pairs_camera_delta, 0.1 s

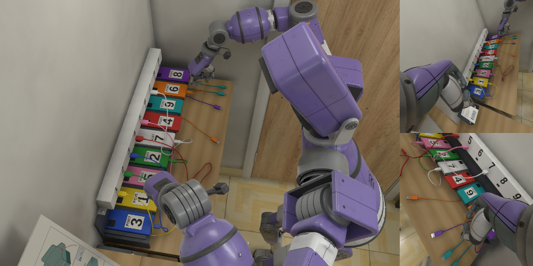R 17 -194 1480, 23 54 81, -93 37 2, 5, tips 17 33 107, 18 61 108, 7 43 74, -10 40 66. L -71 160 883, 0 58 82, 58 67 -47, 5, tips 17 -32 106, 18 -62 108, 6 -43 74, -10 -41 66. Base. Camera 2078, 0 -58 -82

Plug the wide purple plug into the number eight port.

R: position x=+7 y=+20 z=+24 rotation rx=-3.0 ry=-12.2 rz=-17.0 grip=-1 thumb thumb_x=+0 thumb_y=+0 thumb_z=+0 index index_x=+0 index_y=+1 index_z=+0 middle middle_x=+0 middle_y=+0 middle_z=+0 ring ring_x=+0 ring_y=-1 ring_z=+1 | L: position x=+0 y=+0 z=+0 thumb thumb_x=+0 thumb_y=+0 thumb_z=+1 index index_x=+0 index_y=+0 index_z=-1 middle middle_x=+0 middle_y=+0 middle_z=+0 ring ring_x=+0 ring_y=+0 ring_z=+0 | base forward=+0 left=+0 turn_left=+0.0
